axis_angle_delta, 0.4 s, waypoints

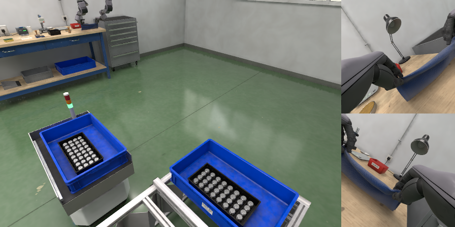R 484 -117 491, 49 25 -84, 81 22 54, 5, tips 16 38 125, 21 57 127, 5 58 126, -11 48 121, -29 50 109. L 484 118 501, 48 -26 -84, -81 22 -54, 1, tips 16 -40 125, 21 -56 127, 5 -56 126, -12 -56 120, -28 -48 110. Base. Camera -3012 1079 1046, 65 -51 -56, -62 -78 0

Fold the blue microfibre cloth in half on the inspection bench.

right position: 5.5 0.0 3.5; rotation: 0.16 0.98 0.09 5.4; gripper: 0.0; thumb: 0.2 2.5 -1.0; index: -0.1 -1.9 -0.7; middle: 0.0 -0.7 -0.3; ring: 0.0 -0.3 -0.1; little: 0.0 0.1 0.0
left position: 5.4 0.1 4.1; rotation: -0.30 0.92 -0.24 5.8; gripper: 0.0; thumb: 0.2 -2.5 -1.1; index: -0.1 1.7 -0.7; middle: 0.0 0.9 -0.4; ring: 0.0 0.0 0.0; little: 0.0 0.0 0.0
base: 0.0 0.0 0.0
